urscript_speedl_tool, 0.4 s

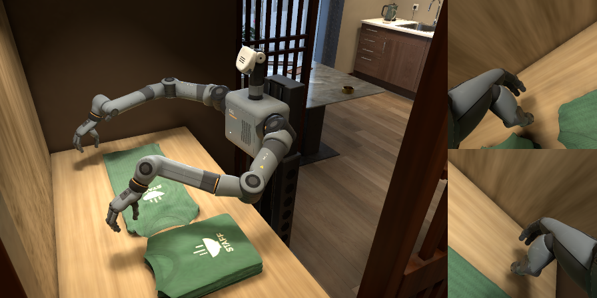R -652 810 1419, 0 100 0, -84 0 -54, 52, tips 17 12 124, 27 81 125, 6 81 125, -16 81 121. L -348 808 902, 0 100 0, 85 0 53, 52, tips 16 -12 124, 27 -80 125, 6 -81 125, -16 -81 121. Base. Camera 935, 0 50 86, 100 1 0

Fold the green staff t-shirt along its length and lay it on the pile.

speedl(in_tool([0.052, -0.020, 0.007, 0.00, 0.00, -0.34]), a=5) # right
rq_move(113) # right
set_thumb([0.000, 0.000, 0.000]) # right
set_index([0.001, 0.002, 0.000]) # right
set_middle([0.000, 0.002, 0.000]) # right
set_ring([-0.001, 0.002, 0.000]) # right
speedl(in_tool([0.073, 0.056, 0.009, 0.01, 0.01, -0.22]), a=5) # left
rq_move(115) # left
set_thumb([0.000, 0.000, 0.000]) # left
set_index([0.001, -0.003, 0.000]) # left
set_middle([0.000, 0.000, 0.000]) # left
set_ring([-0.001, -0.003, 0.000]) # left
set_base([0.000, 0.000, 0.000])
